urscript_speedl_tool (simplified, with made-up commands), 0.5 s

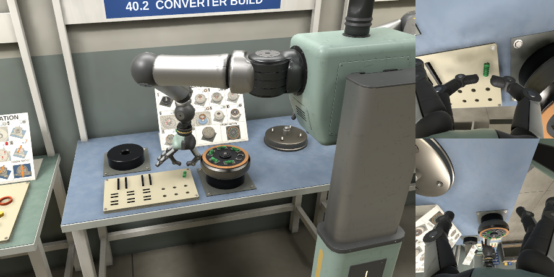R 369 646 1351, -33 94 -10, 22 -2 -97, 119, tips 0 -69 145, 23 103 129, 0 67 147, -23 103 129. L -115 781 1256, -7 100 -1, 100 7 -3, 19, tips 0 19 128, 23 -103 129, 0 -18 131, -23 -103 129. Base. Camera 827, -1 47 88, 100 2 0

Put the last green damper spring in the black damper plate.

right: speedl(in_tool([0.000, 0.000, 0.000, 0.00, 0.00, 0.00]), a=5)
right: rq_move(15)
right: set_thumb([0.000, 0.000, 0.000])
right: set_index([0.000, 0.000, 0.000])
right: set_middle([0.000, 0.000, 0.000])
right: set_ring([0.000, 0.000, 0.000])
left: speedl(in_tool([-0.005, 0.001, 0.062, 0.00, -0.01, -0.03]), a=5)
left: rq_move(214)
left: set_thumb([0.000, 0.000, 0.000])
left: set_index([0.000, 0.000, 0.000])
left: set_middle([0.000, 0.000, 0.000])
left: set_ring([0.000, 0.000, 0.000])
set_base([0.000, 0.000, 0.000])
